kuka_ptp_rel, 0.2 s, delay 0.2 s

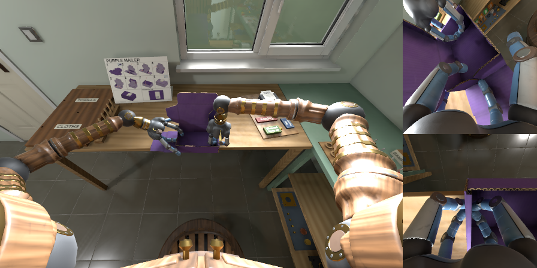R joints 37 78 -104 107 74 -81 29, 615 -92 841, 0 0 -100, 72 69 0, 12, tips 0 -20 171, 12 1 170, 2 12 170, -15 -5 170. L joints 66 69 -106 103 115 -47 20, 629 128 879, 6 -81 -58, -100 -5 -4, 195, tips 0 115 177, 20 0 179, 1 -101 178, -45 0 179. Torso joints 325. Base. Head 0 52. Camera 111 1 1562, 61 0 -79, 0 -100 0

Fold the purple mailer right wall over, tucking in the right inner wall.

R: GRIP(0.0)
L: SET_thumb({thumb_x 0.0, thumb_y 3.4, thumb_z -0.9})
L: SET_middle({middle_x 0.0, middle_y -2.9, middle_z 0.0})
